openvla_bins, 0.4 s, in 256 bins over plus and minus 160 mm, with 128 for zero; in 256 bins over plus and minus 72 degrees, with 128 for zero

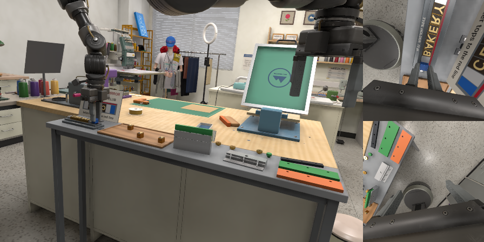R 268 -50 488, -8 97 24, 37 25 -89, 110. L -342 -13 1004, -8 97 24, 42 -19 89, 20. Base. Camera 295, 8 -97 -24

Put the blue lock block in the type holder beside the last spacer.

128 128 128 128 128 128 255 127 134 129 128 128 128 0 128 128 128
